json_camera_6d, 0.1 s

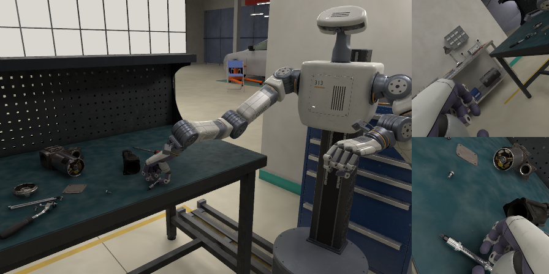R -175 167 1094, -1 95 30, -94 -10 31, 9, tips 17 30 106, 18 64 108, 6 44 74, -10 41 66, -21 39 60. L 347 105 830, -45 89 10, 82 36 44, 11, tips 17 -28 106, 18 -65 108, 6 -44 74, -10 -40 66, -21 -39 60. Base. Camera 1283, 0 -96 -30
{"right": {"position": [-0.175, 0.167, 1.094], "rotation": [-0.329, 0.279, -0.902, -0.944, -0.103, 0.313], "gripper": 0.009, "thumb": [0.017, 0.030, 0.106], "index": [0.018, 0.064, 0.108], "middle": [0.006, 0.044, 0.074], "ring": [-0.010, 0.041, 0.066], "little": [-0.021, 0.039, 0.060]}, "left": {"position": [0.347, 0.105, 0.830], "rotation": [-0.352, -0.278, 0.894, 0.822, 0.365, 0.438], "gripper": 0.011, "thumb": [0.017, -0.028, 0.106], "index": [0.018, -0.065, 0.108], "middle": [0.006, -0.044, 0.074], "ring": [-0.010, -0.040, 0.066], "little": [-0.021, -0.039, 0.060]}, "base": [0.000, 0.000, 0.000]}

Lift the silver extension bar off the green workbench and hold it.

{"right": {"position": [-0.175, 0.173, 1.096], "rotation": [-0.329, 0.279, -0.902, -0.944, -0.103, 0.313], "gripper": 0.010, "thumb": [0.018, 0.029, 0.106], "index": [0.017, 0.064, 0.108], "middle": [0.006, 0.043, 0.074], "ring": [-0.010, 0.040, 0.066], "little": [-0.021, 0.039, 0.059]}, "left": {"position": [0.347, 0.105, 0.830], "rotation": [-0.352, -0.278, 0.894, 0.822, 0.365, 0.438], "gripper": 0.011, "thumb": [0.017, -0.028, 0.107], "index": [0.018, -0.065, 0.108], "middle": [0.006, -0.044, 0.074], "ring": [-0.010, -0.040, 0.067], "little": [-0.021, -0.039, 0.060]}, "base": [0.000, 0.000, 0.000]}
